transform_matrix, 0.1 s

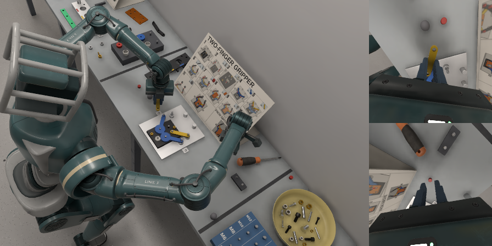R 541 -328 906, 0 0 -100, -72 -70 0, 22. L 448 21 873, -1 0 -100, 85 -53 -1, 15. Base. Camera -42 -629 1995, 39 38 -84, 81 -57 13
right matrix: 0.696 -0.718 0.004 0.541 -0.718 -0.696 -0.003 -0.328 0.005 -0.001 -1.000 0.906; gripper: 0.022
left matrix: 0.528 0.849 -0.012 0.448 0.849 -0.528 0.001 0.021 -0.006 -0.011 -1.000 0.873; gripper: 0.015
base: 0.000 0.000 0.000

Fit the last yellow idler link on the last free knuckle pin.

right matrix: 0.696 -0.718 0.004 0.541 -0.718 -0.696 -0.002 -0.327 0.004 -0.001 -1.000 0.906
left matrix: 0.648 0.762 -0.005 0.454 0.762 -0.648 -0.003 -0.029 -0.006 -0.002 -1.000 0.873; gripper: 0.000
